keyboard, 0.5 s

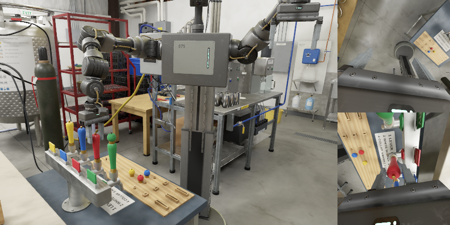R -293 356 893, 0 100 0, -61 0 -80, 43. L 392 -16 773, 0 100 0, -95 0 31, 110. Base. Camera 655, 0 26 97, 100 -1 0

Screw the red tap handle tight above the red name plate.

R> e8 x20
